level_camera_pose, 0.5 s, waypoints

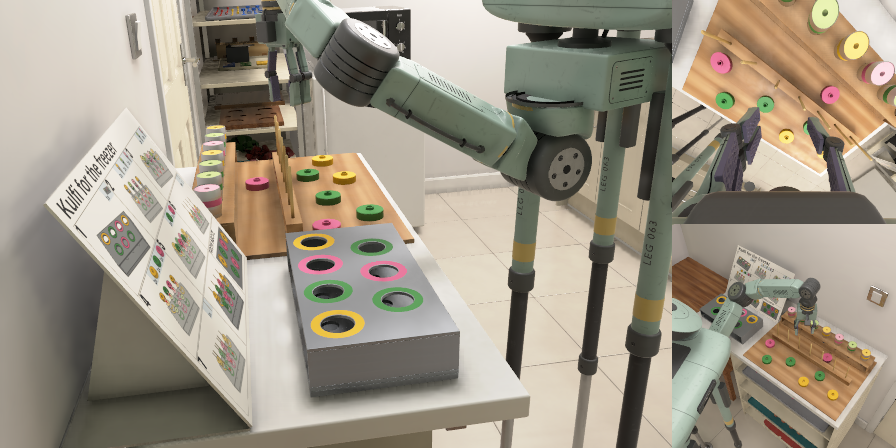R -103 210 1195, 2 100 0, -71 1 70, 60. Base. Camera 1296, -2 37 93, 100 4 0
R474553549502600500429501570060 B500500500

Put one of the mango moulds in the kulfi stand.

R435568553500600500415500553060
